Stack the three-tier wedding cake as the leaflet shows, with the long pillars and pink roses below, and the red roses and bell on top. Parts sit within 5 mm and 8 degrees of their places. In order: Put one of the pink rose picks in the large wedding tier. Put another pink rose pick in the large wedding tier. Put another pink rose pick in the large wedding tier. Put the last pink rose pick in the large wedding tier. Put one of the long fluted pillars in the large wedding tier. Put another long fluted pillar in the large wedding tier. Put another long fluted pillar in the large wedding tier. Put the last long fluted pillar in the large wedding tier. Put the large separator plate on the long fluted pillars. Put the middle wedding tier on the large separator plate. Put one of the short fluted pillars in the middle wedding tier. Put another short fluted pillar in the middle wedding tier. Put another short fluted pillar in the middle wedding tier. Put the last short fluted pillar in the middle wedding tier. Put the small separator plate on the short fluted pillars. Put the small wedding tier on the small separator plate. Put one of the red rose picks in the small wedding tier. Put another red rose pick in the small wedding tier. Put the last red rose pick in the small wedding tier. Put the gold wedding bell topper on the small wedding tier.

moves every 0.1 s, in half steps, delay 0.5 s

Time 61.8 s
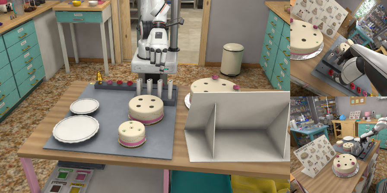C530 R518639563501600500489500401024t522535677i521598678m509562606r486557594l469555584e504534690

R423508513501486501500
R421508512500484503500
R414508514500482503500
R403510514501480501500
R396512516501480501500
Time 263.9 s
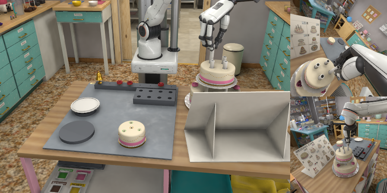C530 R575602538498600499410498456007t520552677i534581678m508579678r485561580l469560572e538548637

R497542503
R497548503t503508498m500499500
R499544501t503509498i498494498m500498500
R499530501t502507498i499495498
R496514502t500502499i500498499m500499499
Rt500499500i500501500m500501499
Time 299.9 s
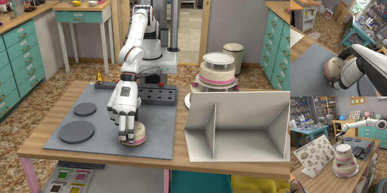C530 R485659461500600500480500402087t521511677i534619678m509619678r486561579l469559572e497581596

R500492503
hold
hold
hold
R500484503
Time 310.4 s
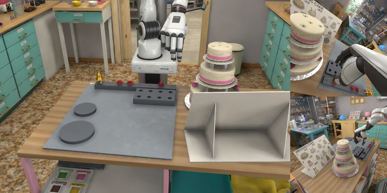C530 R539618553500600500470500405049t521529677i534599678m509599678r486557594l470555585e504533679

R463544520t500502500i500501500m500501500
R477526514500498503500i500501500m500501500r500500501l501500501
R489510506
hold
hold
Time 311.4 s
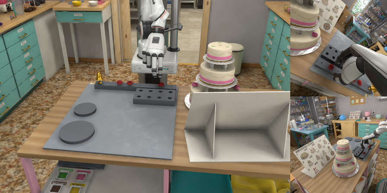C530 R516646567500600500480500402040t522536677i534597678m509597678r486557594l470555585e503534690

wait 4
R504508493
R506516487
R509528481
R509534481
R505534488
R503530497499500499500
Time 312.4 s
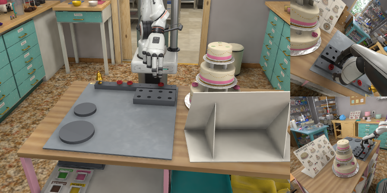C530 R516647566500600500479500402040t522536677i534597678m509597678r486557594l470555585e503534690

R499526501
R499520501
R499510501
hold
hold
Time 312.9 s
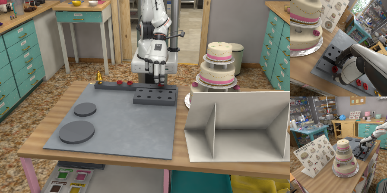C530 R519655562499600501480501402040t522536677i534597678m509597678r486557594l470555585e505533680

Rt500503500i500498500m500497500
Rt500505500i500495500m500495500
Rt500505500
Rt500505500i500495500m500495500
Rt500505500i500495500m500495500
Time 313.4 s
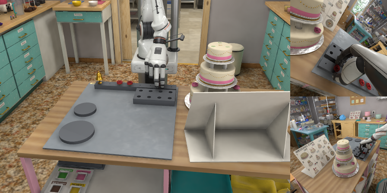C530 R519659562500600500480500402040t522536677i534597678m509597678r486557594l470555585e505533677

Ri500495500m500495500
Rt499500500i500499500m500499500
Rt500504499i500498499m500499499r500500499l500500499
Rt500508498i499497499m500497499r500500496l500500496
Rt501510497i499495498m500496498l501500496
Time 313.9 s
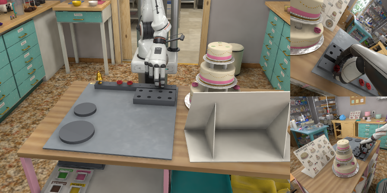C530 R519659562500600500480500402028t522542677i534591678m509591678r486557594l470555585e505533677

Rr500500496l501501496
Rt501510498i499494499m500495498r500500496l501501496
Rr500500496
Rr500501496l500501497
Rr499501496l500501497
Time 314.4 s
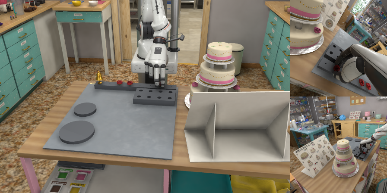C530 R519659562500600500480500402024t521544677i534590678m509589678r486557591l470556582e505533677

R499498501
R499492501t502510497r499501496l500501497
R499484501
R499472501
R500458500r500502498l500501498
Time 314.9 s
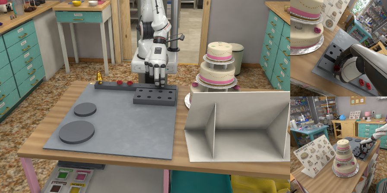C530 R519659562500600500480500402023t521545677i534589678m509589678r486557585l470557577e505533677

R501434499
R507414498
R518402495r500502499
R529400492
R539408490
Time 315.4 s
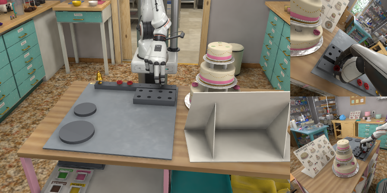C530 R519654562500600500479500402023t522545676i534589678m509589678r486558581l469558574e505533680

R549414488
R559418483
R566422481501502499500
R571428481
R574430481
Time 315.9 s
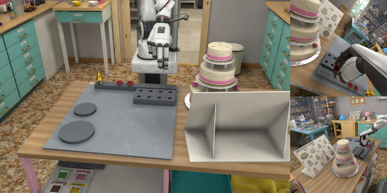C530 R523630561500600499479499402023t522545676i534589678m509589678r486561579l469559572e502534690

R574432481500500500500
R574432481
R574430481
R571432478501502499500
R571438470
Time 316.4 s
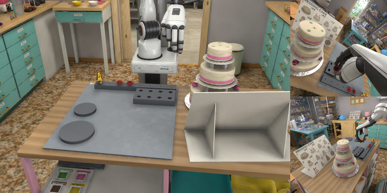C530 R541609556500600500478500402023t522545676i534589678m509589678r486561579l469559572e501534685

R573444458
R570456447
R564464436500500500500
R559474429499502499500
R552482428
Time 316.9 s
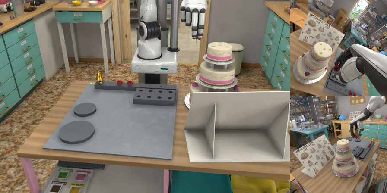C530 R561590551500600500476500403023t522545676i534589678m509589678r486561579l469559572e507533673

R543496439
R529510456499500499500
R514520475
R504524490
R499516499
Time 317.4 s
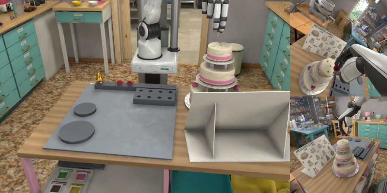C530 R580579535499600500476500403023t522545676i534589678m509589678r486561579l469559572e523538651

hold
hold
hold
hold
hold
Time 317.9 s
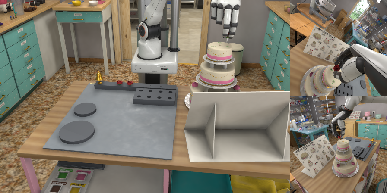C530 R586584526500600501475501403023t522545676i534589678m509589678r486561579l469559572e531544640

Rt503509498i499494498
R496496504
hold
hold
hold
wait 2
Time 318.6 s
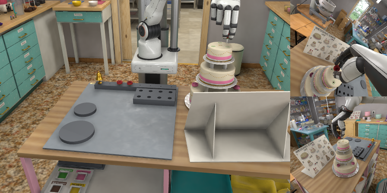C530 R586584526500600500475500403023t522544676i534589678m509589678r486561579l469559572e530544641

hold
R499500501
R500502497t501510497
R501506496
R501506496
R500506497
R499506499
R500508500
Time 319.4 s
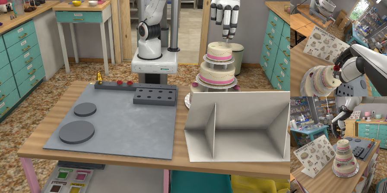C530 R586584526500600500475500403023t523544677i534589678m509588677r486561579l469559572e530543641

R499508501
R497508503
R497508503
R497508503
R499508501
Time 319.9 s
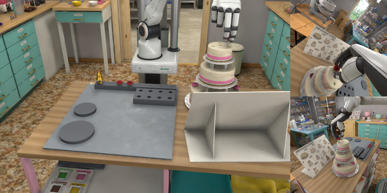C530 R587586524500600500475500403023t522544676i534589678m509588677r486561579l469559572e531544640

R497508503
R497510503
R497508503
R499506501
R497504503t500505499i500497499m500498499
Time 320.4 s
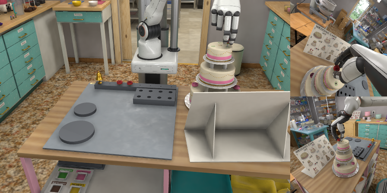C530 R587589524500600500475500403023t522544676i534589678m509588678r486561579l469559572e531544640

R497502503t501500500i500499500m500499500
Rt500499500i500501500m500501500
Rt500499500i500502500m500502500
Rt500498500i500503500m500503500
Rt500497500i500503500m500503500
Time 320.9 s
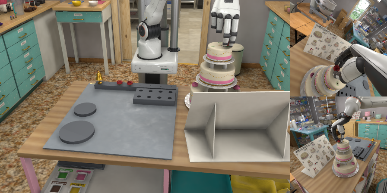C530 R587592524500600500475500403023t522544676i534589678m509588678r486561579l469559572e530544641

Rt500497500i500503500m500504500r500500501l500500501
Rr500499502l500499502
Rt499499500r500497509l501497507
Rr500498506l501498505
Rr500496507l501498508
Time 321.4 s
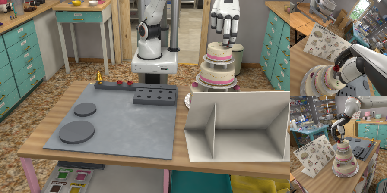C530 R587592524500600500475500403029t522541677i534592678m509591678r486561579l469559572e530544641

Rr500497505l501499506
Rl501499505
Rr500500503
Rr500501502l500500501
R497494503
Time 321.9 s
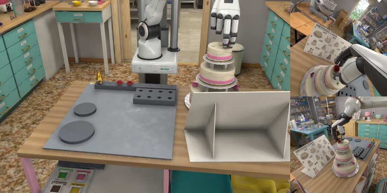C530 R587592524500600500475500403034t522539677i534594678m509594678r486558586l469557578e530544641

R497490503r500501502
R499482501
R499474501
R493464505
R486454509500502500500
R470460516500504500500t500498500i500502500m500502500
